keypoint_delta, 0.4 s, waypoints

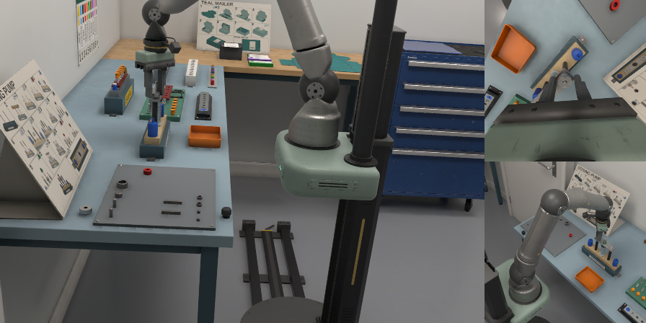R -222 428 1569, 0 100 0, -64 0 -77, 36. Base. Camera 598, 3 37 93, 100 -7 0

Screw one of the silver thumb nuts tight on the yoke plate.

R500500499483500466517500536 B500500500
